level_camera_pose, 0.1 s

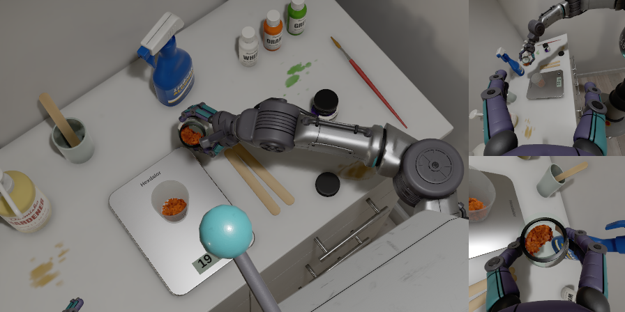R -94 1073 446, -76 61 23, -28 -62 73, 42, tips 0 -29 96, 8 23 97, -8 25 97. L -185 893 103, 58 39 71, 57 43 -70, 83, tips 0 50 96, 8 -49 97, -8 -49 97. Camera 1211, -2 94 35, 100 2 0
R477768362424561523472438573042t500500500i500500500m500500500 L454723276558539571557543430083t500500500i500500500m500500500

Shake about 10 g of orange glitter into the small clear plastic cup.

R481768366428561533492445583027t500516498i500489498m500487498
